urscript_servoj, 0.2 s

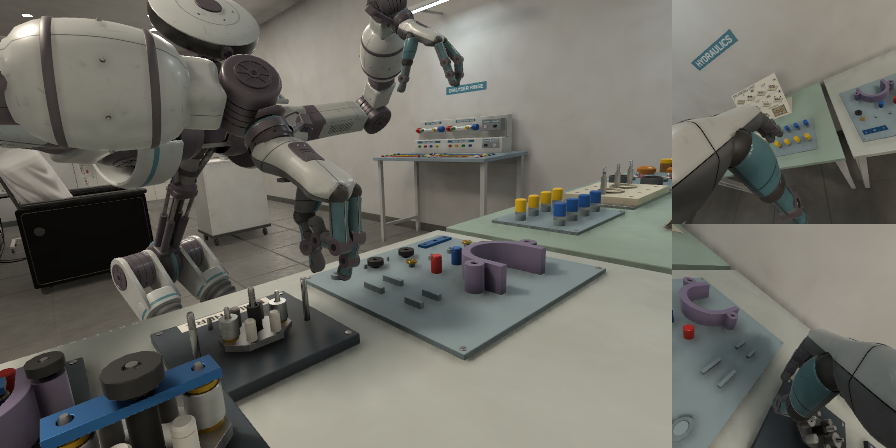R joints 143 68 -108 132 -122 76 -100, 648 -271 74, 0 0 -100, 98 -20 1, 14, tips 21 34 153, 23 82 155, 8 54 91. L joints 123 79 -44 126 90 -102 44, 539 380 347, 0 0 -100, -100 0 0, 119, tips 22 14 152, 30 -130 154, 6 -130 154. Torso joints 335. Camera 940 -677 241, -55 80 -23, 83 55 -7
servoj([2.4947, 1.1847, -1.8920, 2.2969, -2.1233, 1.3316, -1.7464]) # right
rq_move(225) # right
set_thumb([0.021, 0.034, 0.153]) # right
set_index([0.023, 0.082, 0.155]) # right
set_middle([0.008, 0.054, 0.091]) # right
servoj([2.1454, 1.3716, -0.7601, 2.1921, 1.5641, -1.7752, 0.7678]) # left
rq_move(0) # left
set_thumb([0.022, 0.014, 0.152]) # left
set_index([0.030, -0.130, 0.154]) # left
set_middle([0.006, -0.130, 0.154]) # left
set_torso([0.335])

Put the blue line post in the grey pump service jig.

servoj([2.4880, 1.0718, -1.8868, 2.2538, -2.1022, 1.2575, -1.7926]) # right
rq_move(226) # right
set_index([0.022, 0.081, 0.155]) # right
set_middle([0.009, 0.054, 0.093]) # right
servoj([2.1495, 1.3695, -0.7574, 2.1902, 1.5666, -1.7788, 0.7682]) # left
set_torso([0.333])
